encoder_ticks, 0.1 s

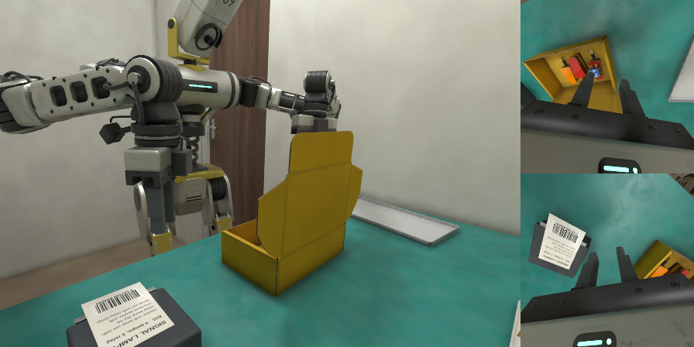R joints 68 43 -64 85 75 -99 -12, 499 -249 961, -3 2 -100, -76 65 4, 30. L joints 71 46 -66 111 81 -96 41, 429 165 1006, 8 -11 -99, 34 94 -8, 42. Torso joints 453. Base. Camera 906 -374 1129, -77 60 -22, 61 79 3
2825,2538,1318,3019,2906,917,1915,30,2861,2573,1297,3312,2964,951,2517,42,453,0,0,2048

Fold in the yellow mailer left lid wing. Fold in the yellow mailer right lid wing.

2868,2450,1296,2882,2895,921,1684,30,2853,2647,1343,3279,3017,1000,2231,42,453,0,0,2048
